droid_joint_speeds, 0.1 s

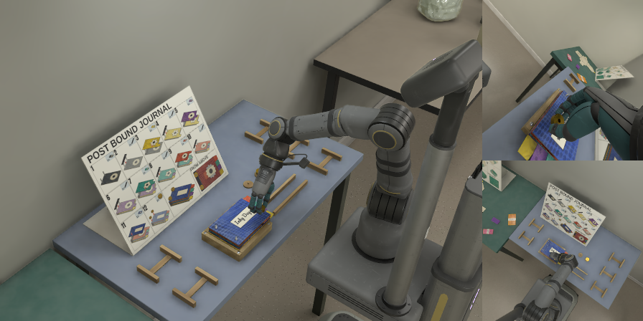R joints -102 11 -95 125 55 66 -114, 343 165 84, 0 0 -100, -4 100 0, 16, tips 13 23 105, 18 52 105, 3 52 106. Torso joints 458. Base. Camera -302 1190 1264, 44 -63 -64, -80 -60 4

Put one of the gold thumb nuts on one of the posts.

[-0.02, 0.00, -0.03, 0.00, 0.00, 0.01, -0.01, 0.99, 0.000, 0.000, 0.000, 0.000, 0.000, 0.000, 0.000, 0.000, 0.000, 0.000, 0.002, 0.245, 0.01]
